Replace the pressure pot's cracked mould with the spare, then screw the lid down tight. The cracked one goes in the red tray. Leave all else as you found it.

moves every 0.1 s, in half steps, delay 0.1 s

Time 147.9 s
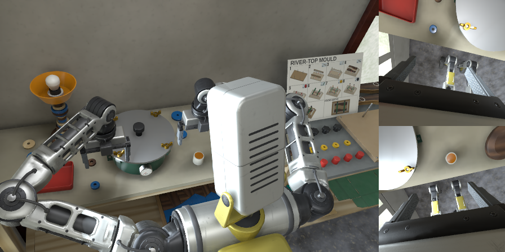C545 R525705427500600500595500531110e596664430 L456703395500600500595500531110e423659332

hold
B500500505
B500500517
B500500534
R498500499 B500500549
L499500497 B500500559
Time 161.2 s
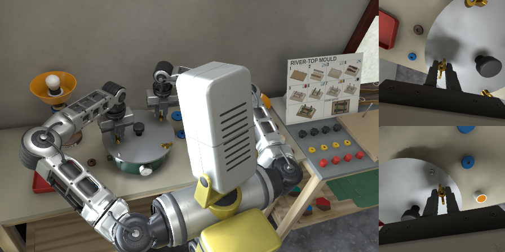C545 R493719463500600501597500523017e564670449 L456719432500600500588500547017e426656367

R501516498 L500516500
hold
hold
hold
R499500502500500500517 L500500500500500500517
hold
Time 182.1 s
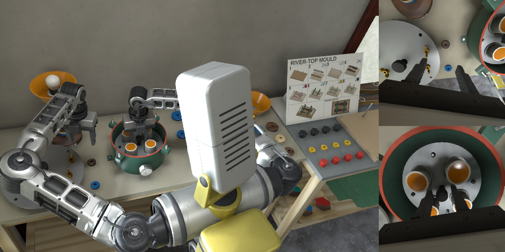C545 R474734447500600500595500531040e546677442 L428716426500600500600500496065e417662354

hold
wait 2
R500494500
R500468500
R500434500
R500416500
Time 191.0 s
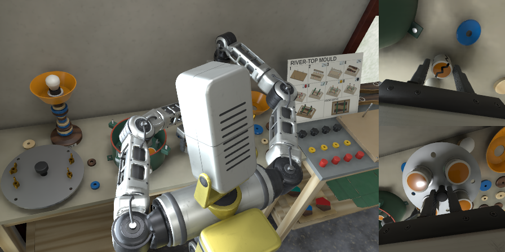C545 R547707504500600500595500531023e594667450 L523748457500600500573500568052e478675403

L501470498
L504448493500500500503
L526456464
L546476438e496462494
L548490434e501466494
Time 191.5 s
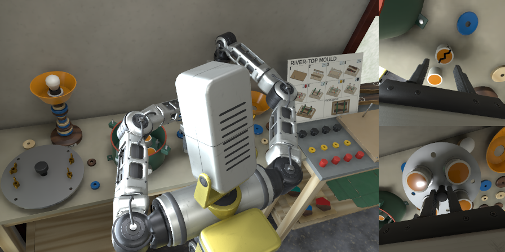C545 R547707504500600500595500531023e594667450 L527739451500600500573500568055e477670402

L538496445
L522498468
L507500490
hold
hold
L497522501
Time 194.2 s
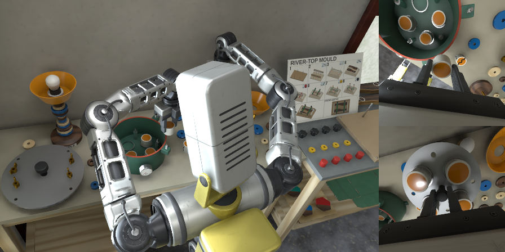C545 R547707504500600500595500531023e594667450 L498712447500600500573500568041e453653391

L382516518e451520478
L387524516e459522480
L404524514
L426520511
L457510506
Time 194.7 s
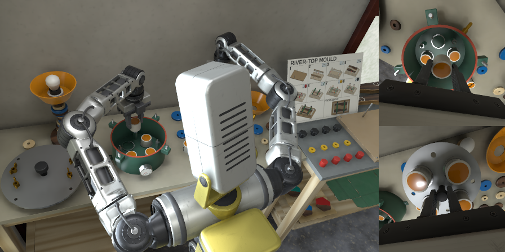C545 R547707504500600500595500531023e594667450 L467717452500600500573500568041e441659385

hold
hold
hold
hold
hold
L502520501
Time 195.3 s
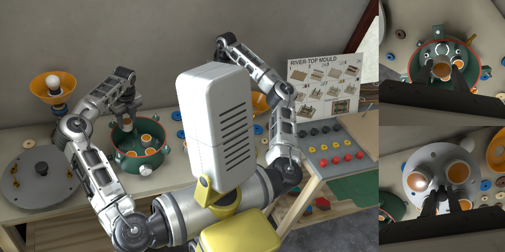C545 R547707504500600500595500531023e594667450 L462718453500600500573500568041e439660384

L502544501
L501566498
L499578497e495532506
L498580499e498534508
L500574500e499534506
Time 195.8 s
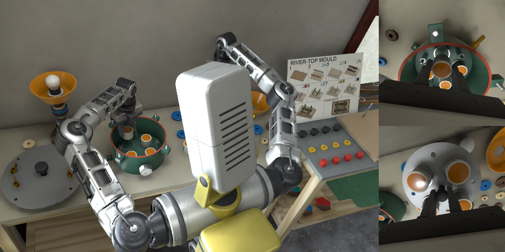C545 R547706504500600500595500531023e594667450 L462732453500600500573500568041e438666386

L500558500e500528504
L500536500e501516503
L501516498
L501504498
hold
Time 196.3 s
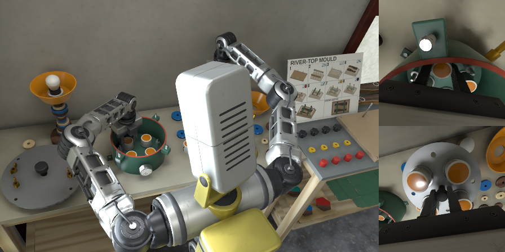C545 R547707504500600500595500531023e594667450 L462746453500600500573500568041e439673387

L500500500
L500500500500500500511
hold
hold
hold
R495494496 L500494500
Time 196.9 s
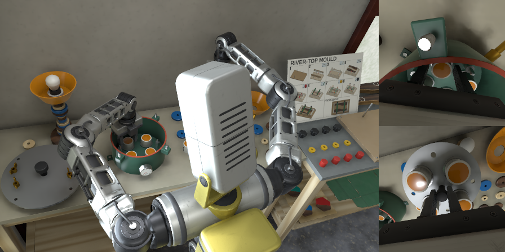C545 R547707504500600500595500531023e594667450 L462746453500600500573500568052e439673387

R469496476 L500462500
R440498453 L500428500
R428498443 L499412497
R429498445 L497408496500500500518
R429498445 L486404491e497454483
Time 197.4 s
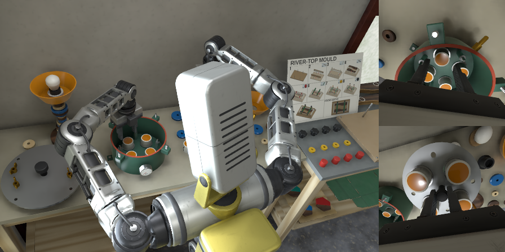C545 R535707494500600500595500531023e591667451 L462730453500600500573500568052e438667386

R430498443 L469410481e487454472
R430498443 L441444460e463470453
R429500445 L416486444e442492436
R429500445 L404510437e438506430
R429498445 L405520436e444512428
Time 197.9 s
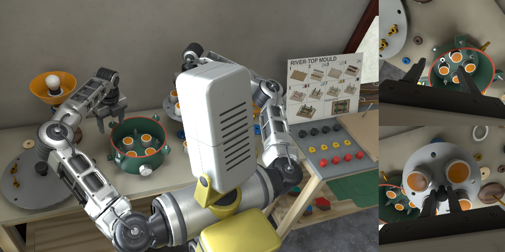C545 R515708479500600500595500531023e582666451 L447716443500600500573500568070e431658375

R429498445 L405522436e450514429
R429498445 L404522437e456516430
R431498444 L406522437e463518431
R431498444 L406522437e469520431
R429498445 L405520436e474520434
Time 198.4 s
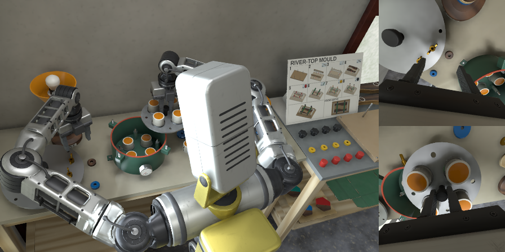C545 R495709463500600500595500531023e566666449 L420722425500600500573500568070e417662355

R429498445 L404520437e480518441
R431502446 L407522439e485516448
R435510451 L418520444
R451528463 L450510467
R473542478
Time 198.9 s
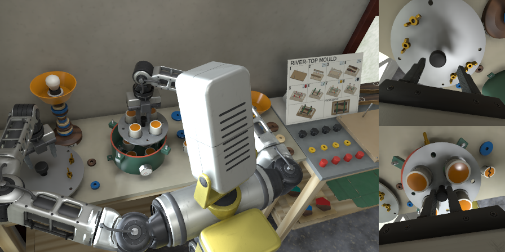C545 R476711449500600500595500531023e549666442 L396727409500600500573500568070e412668340

R491530491 L502498501
hold
hold
hold
R500496500
R500496500
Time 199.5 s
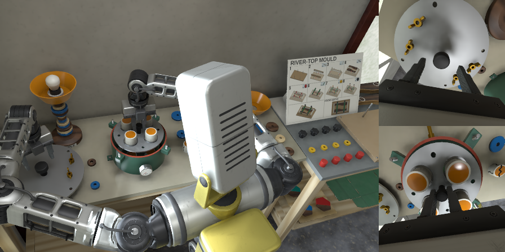C545 R474717447500600500595500531023e545669441 L395727409500600500573500568070e411668339

R500504500
R502520501
R502536501
R500550500
R501548498
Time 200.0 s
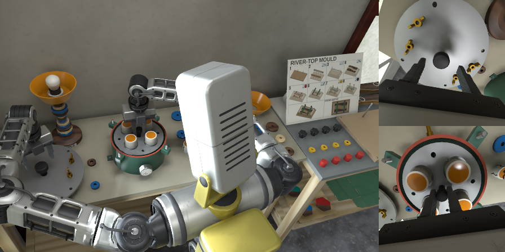C545 R474723447500600500595500531023e546671441 L395727409500600500573500568070e411668339

R501534498
R501524498
R500522500
R500514500
R500504500
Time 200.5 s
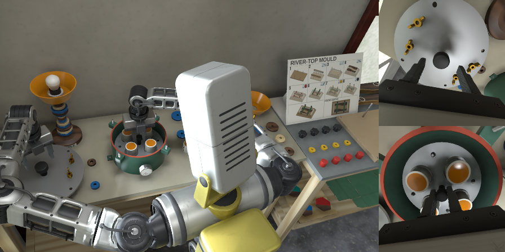C545 R474733447500600500595500531023e546677442 L395727409500600500573500568070e411668339

hold
hold
L498528499
L497556496
L499558497
L500542500
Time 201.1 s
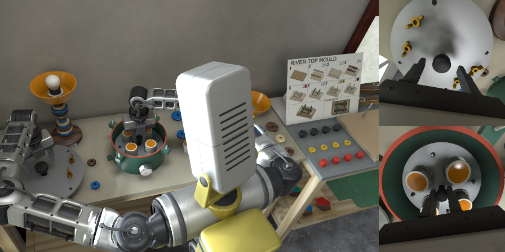C545 R474734447500600500595500531023e546677442 L395733409500600500573500568070e411670339

L500522500
hold
hold
R500500500500500500515 L501500498500500500460
L501500498500500500460
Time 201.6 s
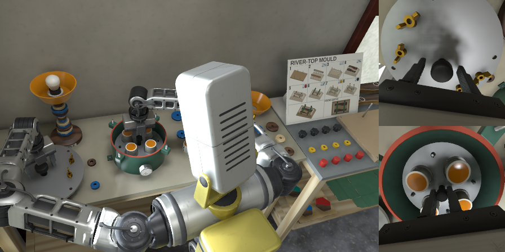C545 R474734447500600500595500531023e546677442 L395739409500600500573500568070e411672339

L500500500500500500460
L500500500500500500490
R501498498 L500496500500500500490
R501480498 L500478500500500500490
R502460501 L502456501
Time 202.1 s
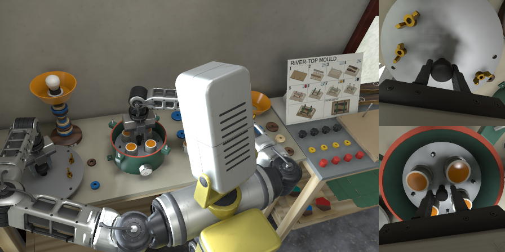C545 R474734447500600500595500531038e546677442 L395739409500600500573500568041e411672339

R508450497 L513424502e504470493
R519446494 L529398501
R530450488 L549404499
R541456484 L565422498
R557468479 L578442500
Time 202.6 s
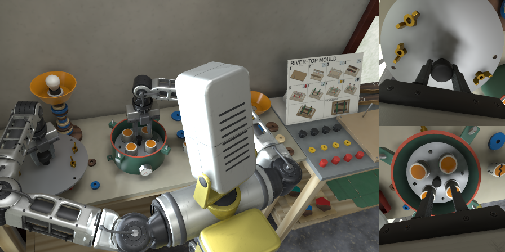C545 R478720445500600500595500531038e549671443 L403721408500600500573500568041e411666337

R571480472 L583450503
R579488470e572484522 L589458510e507476512
R579488470 L586462520e510472525
R579488470 L586470529e514474540
R578488471 L584478538e518476551
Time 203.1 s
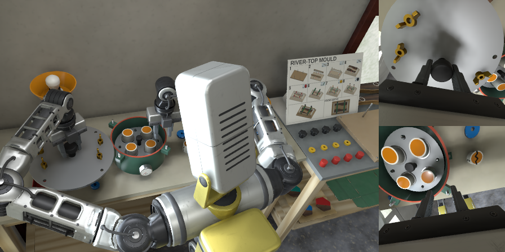C545 R498715438500600500595500531038e567666449 L426711411500600500573500568041e413661339

R578488471 L580484546e522476560
R577488469 L577488553e527478564
R577488469 L572492557e531484569
R579488470 L571496559e536486569
R578486471 L572496557e540488568
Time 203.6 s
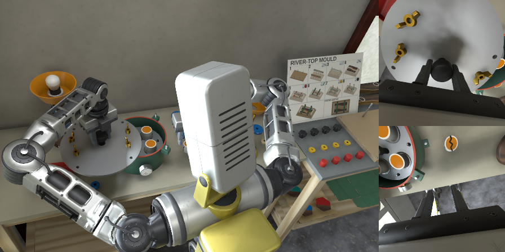C545 R519711429500600500595500531038e587665450 L447710425500600500573500568041e420656356

R579488470 L570494557e545492568
R577488469 L569492558e548494566
R577488471 L572494557e553496564
R574488472 L570494557e557498561
R569488473 L562494550e556500554
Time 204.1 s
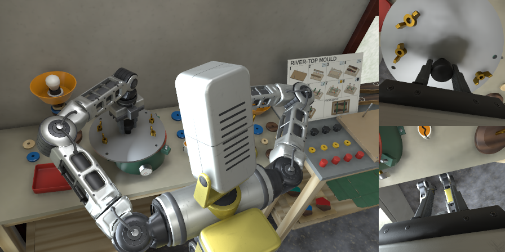C545 R541708421500600500595500531038e606664447 L467711441500600499573500568041e433654375

R542492483 L537492529e536498531
L512492508e510500507
Le499496497
hold
hold
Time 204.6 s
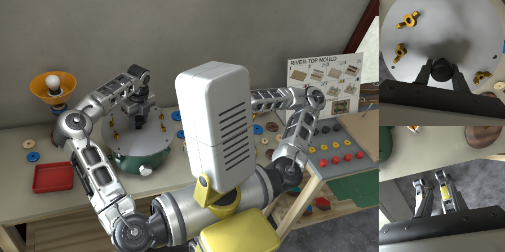C545 R548707419500600500595500531038e615665443 L474712447500600500573500568041e440655383

hold
R501500498
L498488499
hold
L499488497
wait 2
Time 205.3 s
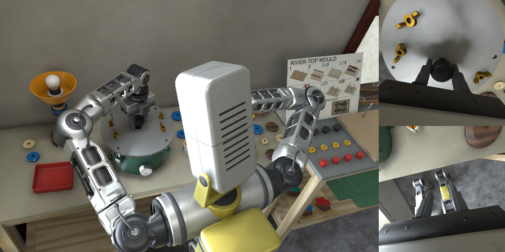C545 R548707419500600500595500531038e615665443 L473711447500600500573500568041e440655383

hold
L503502499
L503514499
L503520499
L503518499
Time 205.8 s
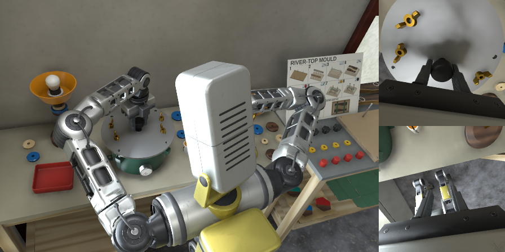C545 R548707419500600500595500531038e615665443 L474715447500600500573500568041e440656383

L501518498
L501516498e499506502
L501506498
hold
hold
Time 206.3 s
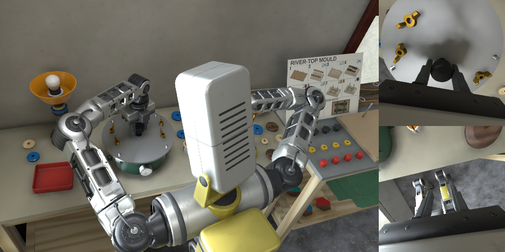C545 R548707419500600500595500531038e615665443 L474720447500600500573500568041e439659384

hold
L500498500500500500523
hold
hold
hold
L499488497
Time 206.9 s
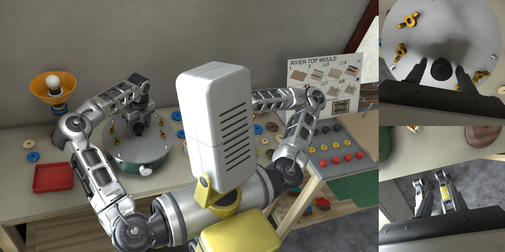C545 R548707418500600500595500531038e615665443 L474720447500600500573500568064e439658384

L501454498500500500500
L508438502500516500490e514470498
L525446503500546500500e522476506
L539464508500572500500e526490515
L547480509500586500500
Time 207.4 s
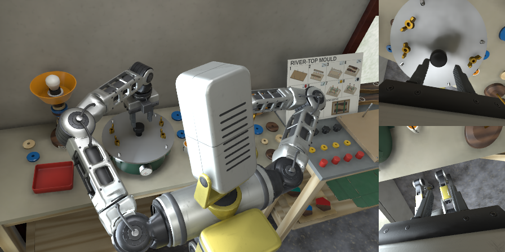C545 R548707418500600500595500531038e615665443 L477708447500600500587500549054e442654384

L550490511500592500500
L555494511500594500500
L561498512500594500500e539508526
L569504514500594500500e549506528
L582516515500584500500
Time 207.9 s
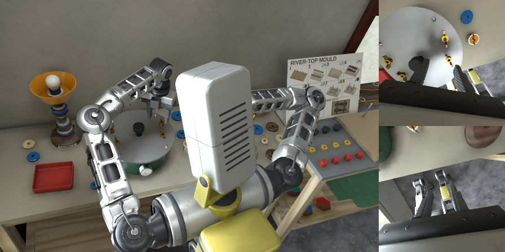C545 R548707418500600500595500531038e615665443 L493706450500600500593500463054e451656390

L591532518500568500500
L593550519500544500500
L589566519502520501500
L573580515e558538522
L549592508e539544517
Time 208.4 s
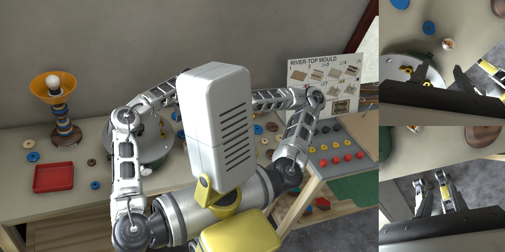C545 R548707418500600500595500531038e615665443 L517719455500600500568500426054e469664399

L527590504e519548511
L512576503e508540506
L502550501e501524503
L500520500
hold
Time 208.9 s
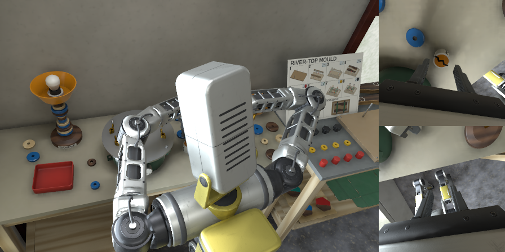C545 R548707418500600500595500531038e615665443 L523738456500600500568500427054e476674402

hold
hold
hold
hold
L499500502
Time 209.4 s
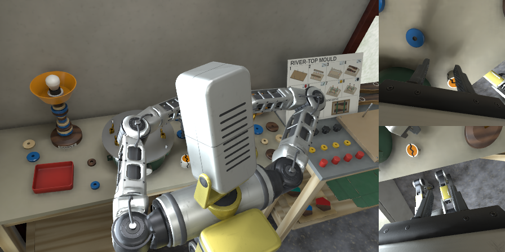C545 R548707418500600500595500531038e615665443 L523738456500600500568500427054e475674402

hold
hold
hold
L494500457500532500500
L490500415500562500500
L487500407500568500500e429480481
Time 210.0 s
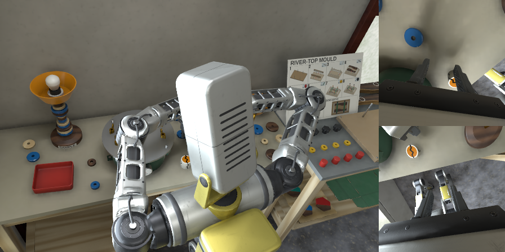C545 R549707419500600500595500531038e615665443 L522738453500600500560500420054e472674402

L490500420498560499500e446484483
L494500453498536499500
L499500484
hold
hold
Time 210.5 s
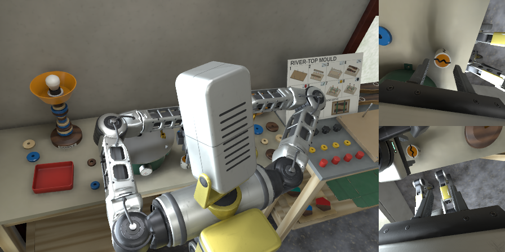C545 R548707418500600500595500531038e615665443 L520738436500600500523500403054e460671398

hold
hold
hold
L500502500
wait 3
L502522501500502500500
